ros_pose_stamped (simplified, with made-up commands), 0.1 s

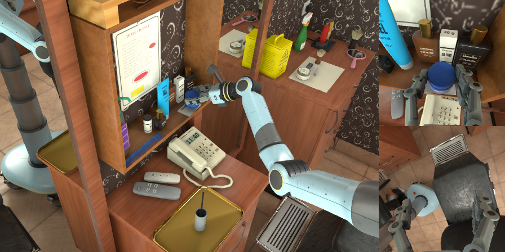R 513 -248 135, 9 23 -97, 42 -89 -17, 104. L 713 539 311, 53 69 -50, 79 -61 -1, 52. Camera -268 721 1067, 73 -13 -67, -14 -99 4
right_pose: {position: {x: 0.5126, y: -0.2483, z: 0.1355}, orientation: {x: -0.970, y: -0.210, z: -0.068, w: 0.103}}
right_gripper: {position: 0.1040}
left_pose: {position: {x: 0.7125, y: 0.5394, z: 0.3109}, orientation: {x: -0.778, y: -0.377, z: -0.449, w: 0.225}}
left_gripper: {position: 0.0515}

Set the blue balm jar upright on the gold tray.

right_pose: {position: {x: 0.5125, y: -0.2482, z: 0.1355}, orientation: {x: -0.970, y: -0.210, z: -0.068, w: 0.103}}
left_pose: {position: {x: 0.7111, y: 0.5375, z: 0.3174}, orientation: {x: -0.778, y: -0.377, z: -0.450, w: 0.225}}
left_gripper: {position: 0.0482}
